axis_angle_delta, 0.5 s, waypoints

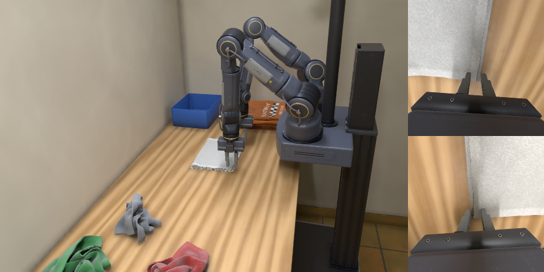R 369 -77 31, 0 0 -100, 99 10 0, 24. L 349 183 31, 0 0 -100, -99 -11 0, 24. Base. Camera -35 1531 809, 32 -85 -41, -94 -33 -5

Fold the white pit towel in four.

right position: -0.2 0.0 4.7; rotation: -0.62 0.73 -0.30 0.1; gripper: 2.7
left position: -0.2 0.0 4.7; gripper: 2.7
